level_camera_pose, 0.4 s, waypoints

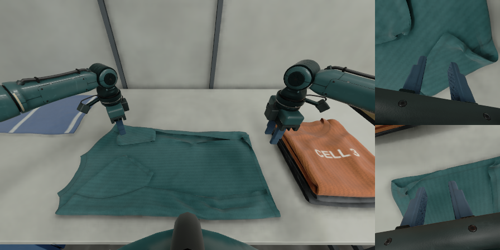R 274 382 375, -1 100 0, 0 0 -100, 34. L -250 419 452, -2 100 1, -49 -2 87, 34. Base. Head 0 42. Camera 1335, 0 67 75, 100 0 0
R569596344499600500500500400034 L437605363498600501451498587034 B500500500 E500500

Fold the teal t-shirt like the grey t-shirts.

R569596344499600499500499400034 L437605363498600500451499587034 B536496499 E500499
